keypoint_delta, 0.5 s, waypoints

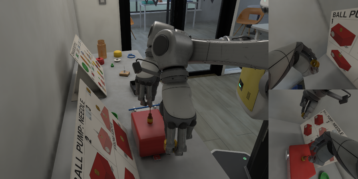R 46 361 572, 0 100 0, -50 0 -87, 22, tips 15 32 134, 25 69 136, 6 70 135, -11 44 71. L 79 342 346, 0 100 0, -9 0 100, 24, tips 15 -29 134, 26 -69 135, 7 -69 135, -11 -46 60. Base. Camera 546, -1 48 88, 100 3 0

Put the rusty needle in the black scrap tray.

R502558502501500505497499497t500500500i500500500m500500500r500500500 L500500500501500485499500515t501487496i498508498m500504499r500501501
